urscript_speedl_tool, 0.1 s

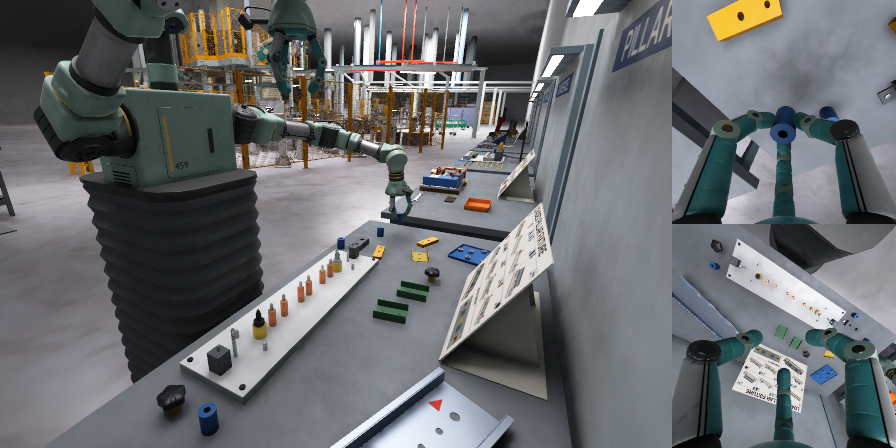R -87 -48 721, 0 100 0, 48 0 88, 57, tips 0 -36 146, 32 18 146, -32 18 146. L 259 400 1265, 13 99 5, -61 12 -78, 21, tips 0 19 146, 17 -10 146, -15 -9 147. Base. Camera 492, 0 33 94, 100 -1 0

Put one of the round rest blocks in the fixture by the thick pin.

speedl(in_tool([0.003, 0.000, -0.001, 0.00, 0.00, 0.00]), a=5) # right
rq_move(153) # right
set_thumb([0.000, 0.000, 0.000]) # right
set_index([0.000, 0.000, 0.000]) # right
set_middle([0.000, 0.000, 0.000]) # right
speedl(in_tool([0.033, 0.229, -0.117, 0.02, -0.01, -0.18]), a=5) # left
rq_move(243) # left
set_thumb([0.000, 0.000, 0.000]) # left
set_index([0.000, 0.000, 0.000]) # left
set_middle([0.000, 0.000, 0.000]) # left
set_base([0.000, 0.000, 0.00])
